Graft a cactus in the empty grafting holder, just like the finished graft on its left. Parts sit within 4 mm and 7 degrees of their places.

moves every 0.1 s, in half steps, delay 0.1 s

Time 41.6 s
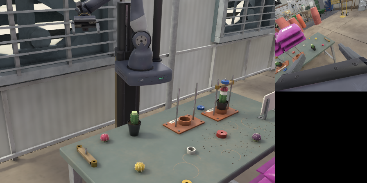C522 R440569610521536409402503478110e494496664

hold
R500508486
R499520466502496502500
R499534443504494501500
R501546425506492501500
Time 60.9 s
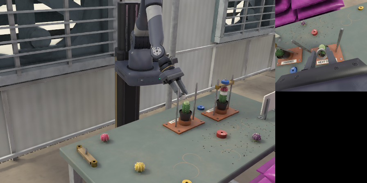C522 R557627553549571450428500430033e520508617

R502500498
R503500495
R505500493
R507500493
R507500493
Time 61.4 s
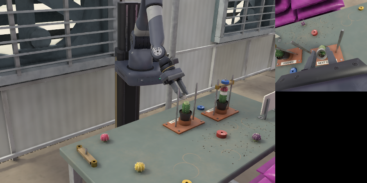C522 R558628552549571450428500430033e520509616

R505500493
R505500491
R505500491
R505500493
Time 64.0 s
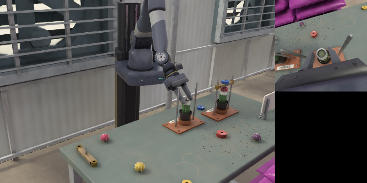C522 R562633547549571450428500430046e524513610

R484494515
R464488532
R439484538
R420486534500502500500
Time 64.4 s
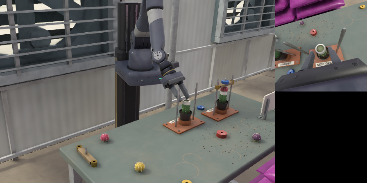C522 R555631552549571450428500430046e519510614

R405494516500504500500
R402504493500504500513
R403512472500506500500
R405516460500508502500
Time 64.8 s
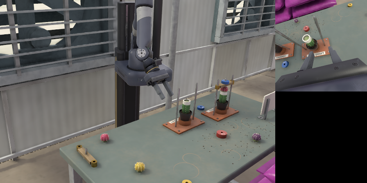C522 R537630552548571448427500432053e510509614

R410518455500510502500
R408518453500510500500
R410516453500510500500
R408518453500510502500
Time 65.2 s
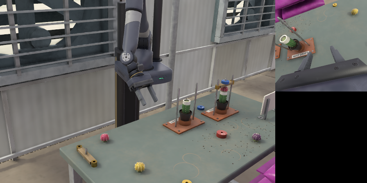C522 R517634543544571446422501437059e499514609

R408518453500510502500
R408518453500512500500
R410516455500512500500
R410516455500510502500
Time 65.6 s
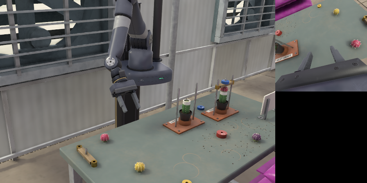C522 R496639531539571442417501444059e486522603

R408516453500508502500
R412518455500508500500
R416520454500508500500
R426522455500506502500
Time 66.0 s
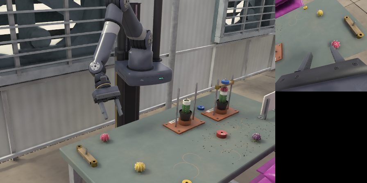C522 R479643522536572441414501448059e478528600

R449524459500504502500
R475526467
R491516481
R499504494
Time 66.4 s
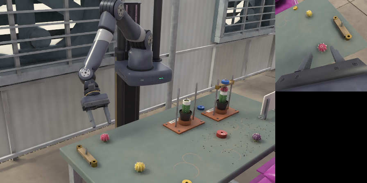C522 R469648514535572440413501450059e473538596

hold
R500498502
R502500500500500500497
R507512491
R511526482498500500497
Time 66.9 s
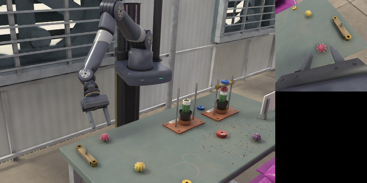C522 R469649513534572440413500451056e473539595

R515536478
R516538475500502500497
R515530479
R510520484500500500497
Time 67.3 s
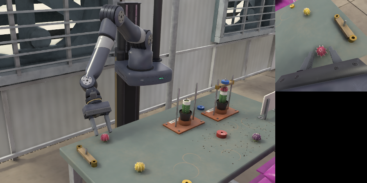C522 R473657508534572440413500451050e474547589

R505510493
hold
hold
R500498502500500500497
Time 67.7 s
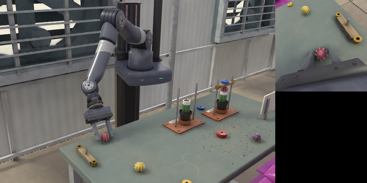C522 R473659506534572440413500451047e474548588

hold
R500498502500500500497
hold
R500498502498500500497
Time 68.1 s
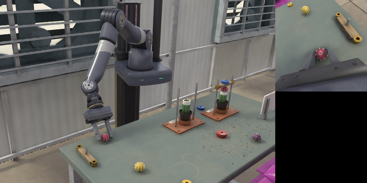C522 R473659506534572440413500451041e474548588

hold
R500498502500500500497
hold
hold
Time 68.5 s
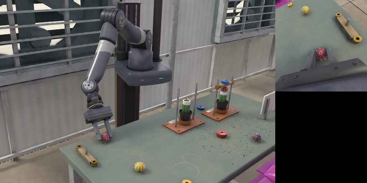C522 R473659506534572440413500451035e474548588

hold
R500498502500500500497
R500498502500500500496
R500498502500500500509
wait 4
R505478503
R511454508
R532440523500498500500
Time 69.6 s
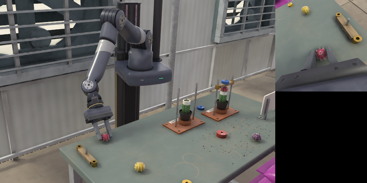C522 R474658506534572440413500451035e474547589

R555444540500496500500
R572452550500494500500
R579462555500492500500
R581470556500492500500
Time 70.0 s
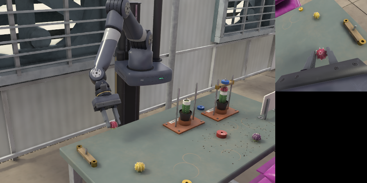C522 R484646514535572440414500449035e481534594

R584472558500490500500
R584472558500490500500
R582472558500490498500
R582474558500490498500
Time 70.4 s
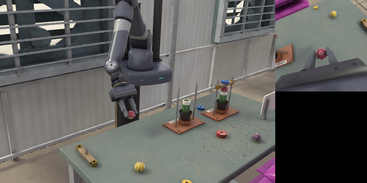C522 R504639528539572443418499443035e493521602

R581474556500490500500
R584472558500490500500
R582472558500490500500
R584472558500490498500
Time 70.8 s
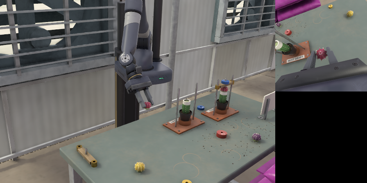C522 R522633540543572446422499437035e502513609

R581474556502490498500
R583474556502492500500
R585474552500492500500
R587476539
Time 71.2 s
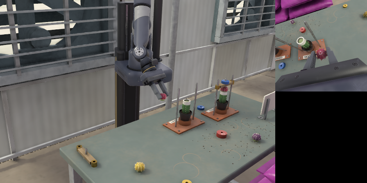C522 R537628551546572449426500433035e509508616

R582484520500496498500
R568492496
R545498479500498500500
R524502482
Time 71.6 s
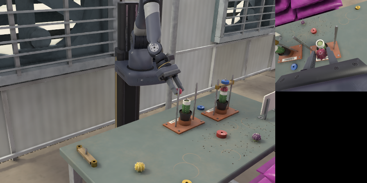C522 R556625554548572450428500430035e519506620

hold
hold
hold
R498498500
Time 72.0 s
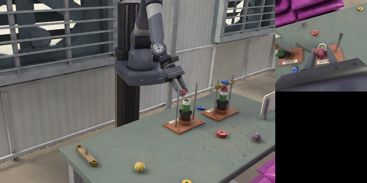C522 R558625553548572450428500430035e520507619

hold
R502498498
R503500493
R505502493
R505502493
R505500493
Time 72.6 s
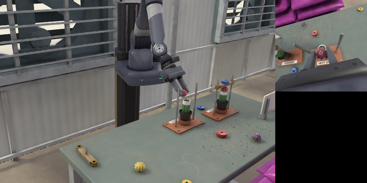C522 R558625552548572450428500430035e520507619

R505498493
R505498493
R505500493
R505502493
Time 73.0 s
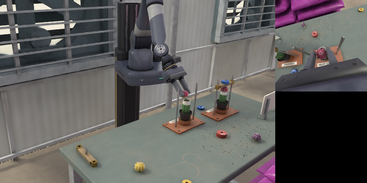C522 R560625550548572450428500430035e521508617

R505500493
R505500493
R505502493
R505504493
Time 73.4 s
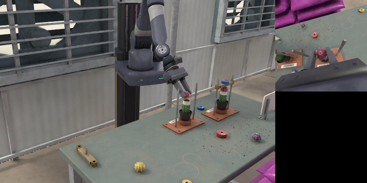C522 R561626548548572450428500430035e522509617

R503504495
R502506498
R500508500
R498510500
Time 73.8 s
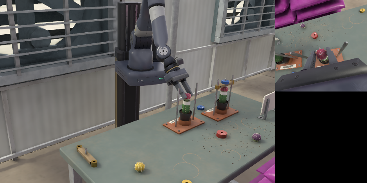C522 R562627547548572450428500430035e523510615

R498508500
R498504500
hold
hold
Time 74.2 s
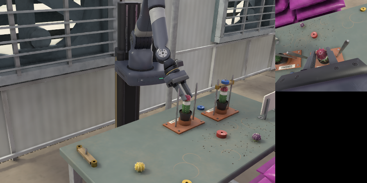C522 R562629547548572450428500430035e523511613

R500498502500500500513
hold
hold
R498500500
hold
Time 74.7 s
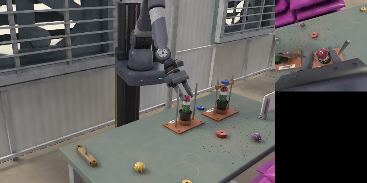C522 R562629547548572450428500430048e523511614

hold
hold
R480492517
R460486532
R431482537500502498500
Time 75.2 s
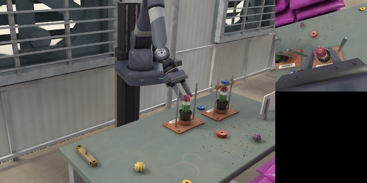C522 R558628550548572450428500430048e521509616

R411486526500504500500
R400496495500510500500
R402506464500514500497
R402514444500518500500
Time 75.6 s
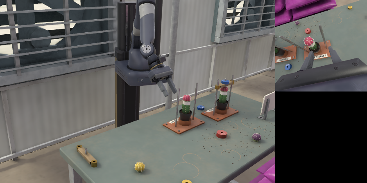C522 R538627549545572447424500435048e510508617

R407516435500520500500
R411518431498522500497
R411516431498524500500
R411516433498524500497
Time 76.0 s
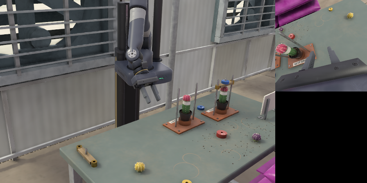C522 R519631535537571440415500448042e502513609

R409516431498526500500
R409516431500526500497
R411514431500526500500
R409514431498526500497
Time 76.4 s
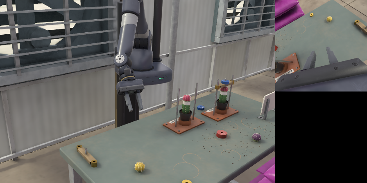C522 R499634520525571435407500464036e494520602

R411514435498526500500
R411516435498524500497
R411516433498524500500
R411514435498522500500
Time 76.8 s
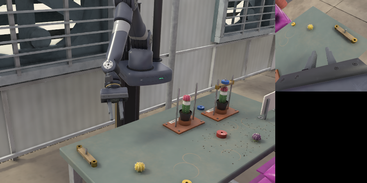C522 R480638505513571430402500482030e487529596

R413514434498520500500
R417518434498518500500
R426520436500514500500
R445522446500510500500
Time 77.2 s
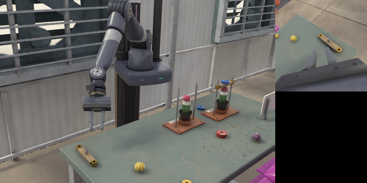C522 R464642492505570429400501493030e482538591

R467522456498506502500
R488514476
hold
hold
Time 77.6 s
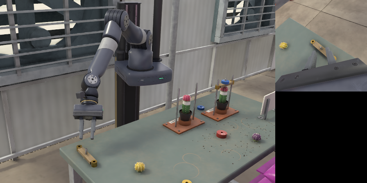C522 R458646484502570429400500497030e479549586

R502498502
R502500500500500500495
R502512490
R503524479500500500495
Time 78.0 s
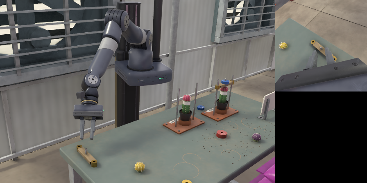C522 R458647483502570429400500497025e479550586

R504534473
R502536471
R500530476
R502520484
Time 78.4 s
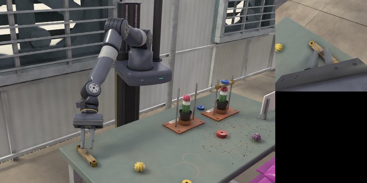C522 R458655477502570429400500497021e479560582

R501508492
R500502498500500500497
R500498502
R501496504500500500495
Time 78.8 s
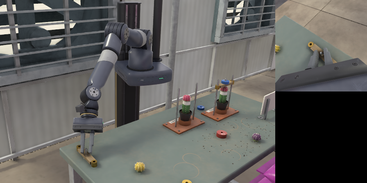C522 R459657476502570429400500497018e479562581

R500496502
R500498502500500500496
hold
R500498502498500500497
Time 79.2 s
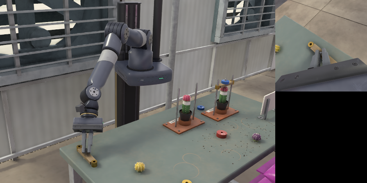C522 R459656476502570429400500497009e479562581

hold
hold
hold
R500498502500500500497
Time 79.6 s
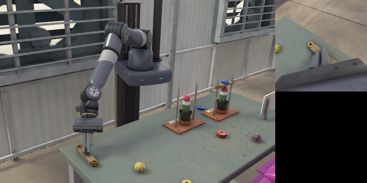C522 R459656476502570429400500497007e479562581

hold
hold
R505474505
R512448512500496500500
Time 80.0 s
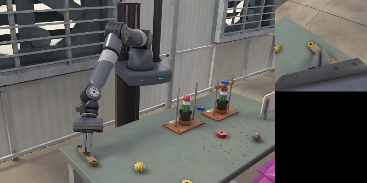C522 R459655477502570429400500497006e479560582

R531430530500486500500
R552430551500478500500
R568436562500472500500
R575446569500466500500
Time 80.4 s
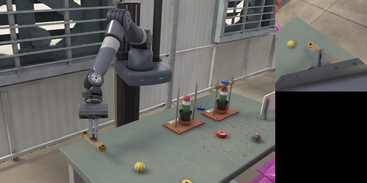C522 R467642484510570429401500486006e481548586

R578452573500462500500
R576456571500460500500
R573458568500460498500
R568462564500462498500
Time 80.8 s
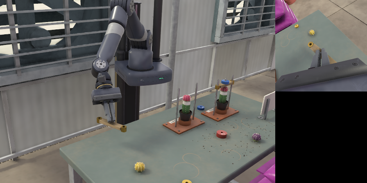C522 R485631500531570436410500456006e485530596

R566464563500462500500
R566464563500460500500
R564464561502460500500
R564466561502460500500
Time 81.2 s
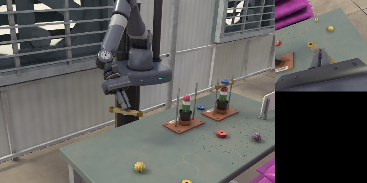C522 R497625512546570445424500435006e487524600

R565468557500460500500
R568468558500460500500
R569468556500460500500
R569470556500462500500
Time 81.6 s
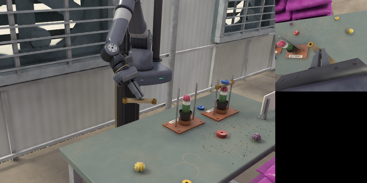C522 R511618524560570461445500416006e491518606

R573468556500460500500
R575468555500462500500
R577468557500462500500
R580466561500462500500
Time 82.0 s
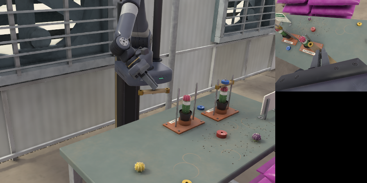C522 R527611536568570479471499404006e497513610

R587464564502462500500
R586464562502464500500
R588468557500470500500
R584476550500476498500
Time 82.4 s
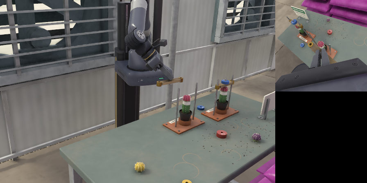C522 R547603550571571500500500400006e507508616

R571496526500484498500
R551512502
R528512496
hold
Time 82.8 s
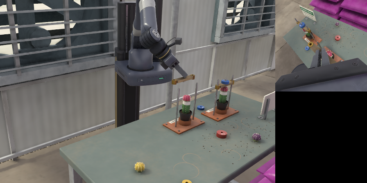C522 R559604553571570505508500400006e512508616

R498498500
hold
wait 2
R500498500
R503500495
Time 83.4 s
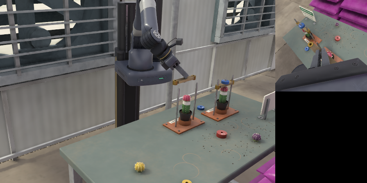C522 R559604553571570505507500400006e512508615

R505500493
R507500493
R507500493
R507500493
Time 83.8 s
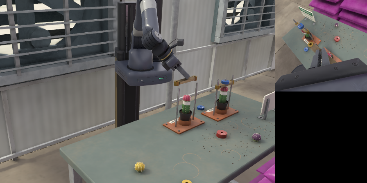C522 R561604551571570505507500400006e513509614

R505500493
R505500493
R505500493
R505502493
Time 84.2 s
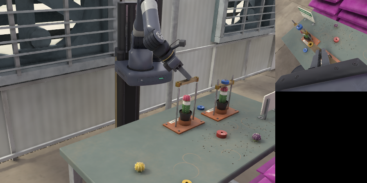C522 R562605549571570505507500400006e514511612

R505504495
R504506497
R500508500
R498510500
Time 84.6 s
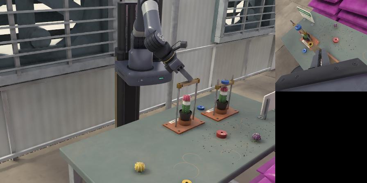C522 R563606548571570505507500400006e514511611

R498510502
R498510502
R500508502
R500508500
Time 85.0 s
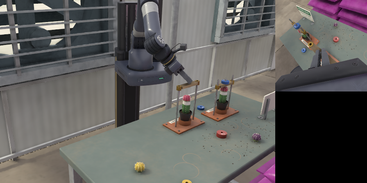C522 R563609548571570505507500400006e514512610

R498508500
R498510500
R498510502
R500510502
